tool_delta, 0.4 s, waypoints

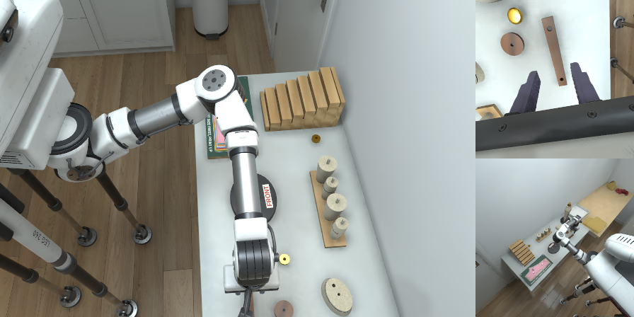R 33 884 194, 1 100 -1, -100 1 -6, 44. Base. Camera 1010, 1 85 52, 100 -1 0

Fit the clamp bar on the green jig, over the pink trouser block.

R497500592500500500500 B500500500
